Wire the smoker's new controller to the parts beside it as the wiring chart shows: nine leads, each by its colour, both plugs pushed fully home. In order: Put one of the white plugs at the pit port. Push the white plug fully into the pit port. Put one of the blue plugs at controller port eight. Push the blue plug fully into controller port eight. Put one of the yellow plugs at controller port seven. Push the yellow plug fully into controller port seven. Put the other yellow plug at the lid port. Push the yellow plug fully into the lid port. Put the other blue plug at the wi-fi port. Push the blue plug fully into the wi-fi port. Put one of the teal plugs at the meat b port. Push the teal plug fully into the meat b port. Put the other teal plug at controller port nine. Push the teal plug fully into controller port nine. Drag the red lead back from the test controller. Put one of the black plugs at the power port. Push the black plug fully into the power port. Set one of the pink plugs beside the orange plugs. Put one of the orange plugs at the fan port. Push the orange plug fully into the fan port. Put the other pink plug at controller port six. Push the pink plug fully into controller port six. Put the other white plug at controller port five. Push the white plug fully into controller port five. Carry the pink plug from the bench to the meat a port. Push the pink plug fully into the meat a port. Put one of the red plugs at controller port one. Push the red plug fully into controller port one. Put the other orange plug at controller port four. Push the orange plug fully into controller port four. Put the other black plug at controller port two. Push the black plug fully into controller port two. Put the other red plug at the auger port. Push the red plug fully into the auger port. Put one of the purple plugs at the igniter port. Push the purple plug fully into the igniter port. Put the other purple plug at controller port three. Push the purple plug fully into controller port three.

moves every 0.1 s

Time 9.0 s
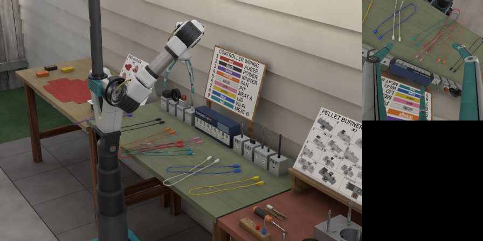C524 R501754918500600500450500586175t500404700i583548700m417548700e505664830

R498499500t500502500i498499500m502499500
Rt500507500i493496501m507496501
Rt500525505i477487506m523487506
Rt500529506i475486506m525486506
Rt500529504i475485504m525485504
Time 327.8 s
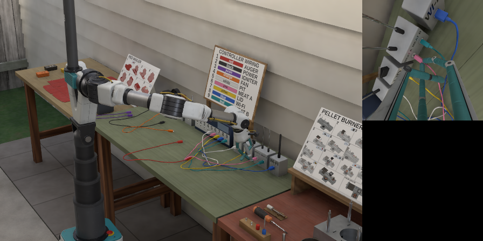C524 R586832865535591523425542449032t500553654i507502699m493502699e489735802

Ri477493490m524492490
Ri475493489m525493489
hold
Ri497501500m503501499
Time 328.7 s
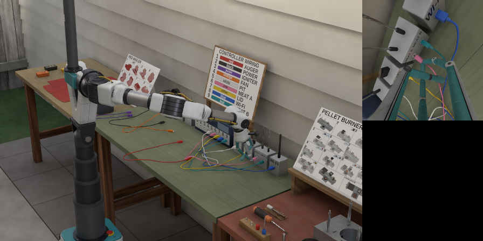C524 R586832865535591524425542449031t500553654i505503698m494504698e489735802

R505497505e505500510
R506496506e506501511
R508496508i498496499m504496499
R509496508i496491498m506491498
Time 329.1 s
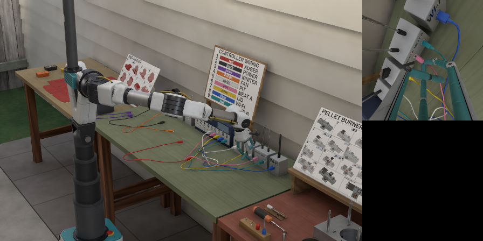C524 R587831865534591523425542449035t500553654i505508699m494508699e490734804

Ri494485496m509485496
Ri492478494m511478493
R506498507i489473491m512473491
R506498506i488472489m513472489
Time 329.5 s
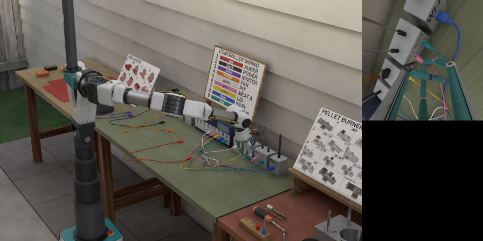C524 R587831865534591523424540449033t500553654i506505699m494505699e491734805

R503499505
R498500502
R498499502
hold
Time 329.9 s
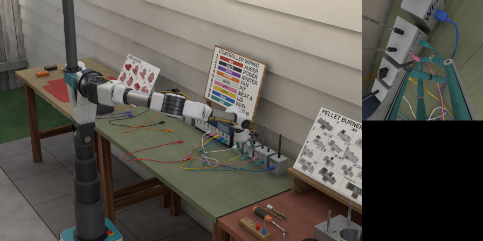C524 R586833864534591523424541449035t500553654i506493696m493493697e490735804

hold
hold
hold
Ri515509502m485509502
Ri514509502
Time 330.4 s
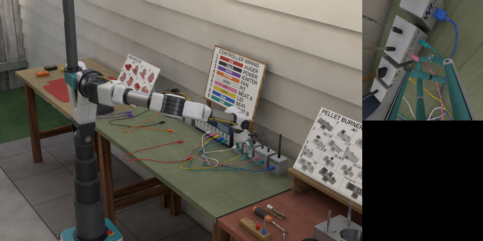C524 R586833864534591523425541449036t500553654i506493696m493493696e490734803

Ri515508502m485508502
Ri510508502m489508502
Ri500507501m500506501
Ri496506501m505506501
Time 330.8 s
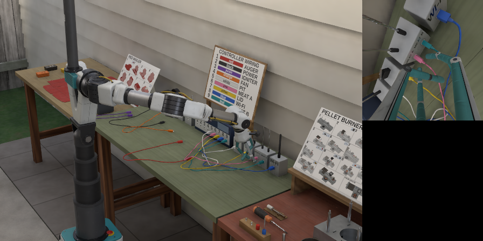C524 R587832866535591524425542449054t500553654i522504699m476505699e490734803

Ri494503501m508503500
Ri496502501m505502500
hold
Rm501501500
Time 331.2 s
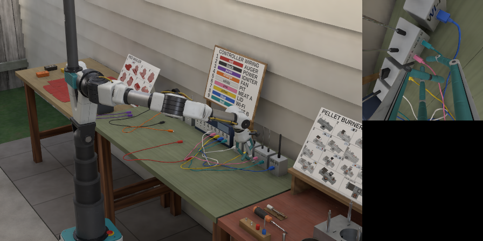C524 R587832865535591524425542449047t500553654i516508700m484509699e490734803

R498498501
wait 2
R497491500
R496484499
R493474496
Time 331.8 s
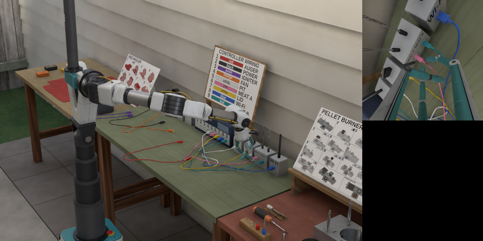C524 R587830865535591524425542449047t500553654i516508700m484509699e490734803

R489469494
R485469491
R483474490
R486483493
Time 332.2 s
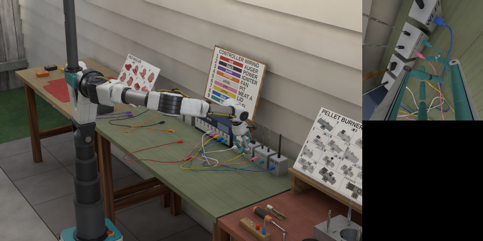C524 R583821863535590524425543449046t500553654i516508700m484509699e487730797

R491490496
hold
hold
hold
hold
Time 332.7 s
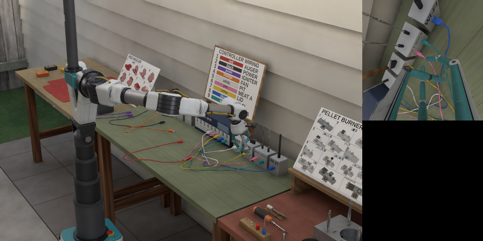C524 R582820862535591524425542449046t500553654i516508700m484509699e485729795

B499506500
B497517500
B494530500
B492542500
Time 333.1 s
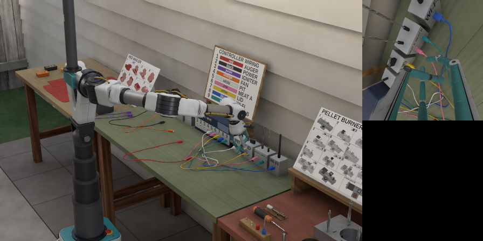C524 R579821865535591524425542450046t500553654i516508700m484509699e481729800

B490553500
B489560500
B488564500
B487565500
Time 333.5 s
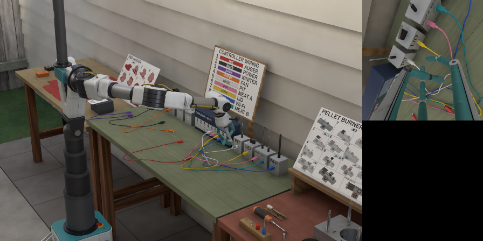C524 R562819885535591523425542449046t500553654i516508700m484509699e466728818

B487564500
B488561500
B490555500
B491547500
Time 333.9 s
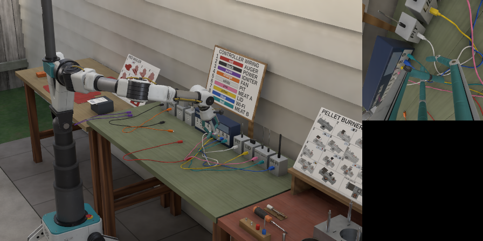C524 R544820905535591523425542449046t500553654i516508700m484509699e449729838

B493536500
B496525500
B498512500
hold
